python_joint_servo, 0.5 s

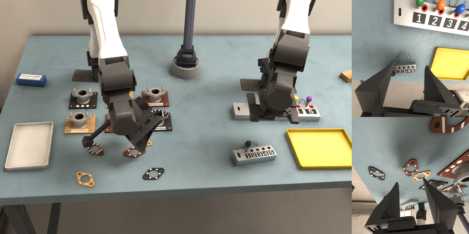R joints 18 27 88 70 62 -111, 408 -144 42, -23 41 -88, -80 -60 -7, 60. L joints 15 14 91 78 90 14, 331 218 112, -4 2 -100, 2 100 2, 75. Camera 1092 -63 793, -73 3 -68, -2 100 6
right.servo_j([0.311, 0.479, 1.543, 1.224, 1.090, -1.946])
right.gripper.move(0.060)
left.servo_j([0.259, 0.249, 1.587, 1.353, 1.577, 0.240])
left.gripper.move(0.075)

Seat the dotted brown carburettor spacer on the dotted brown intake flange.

right.servo_j([0.310, 0.499, 1.541, 1.226, 1.089, -1.953])
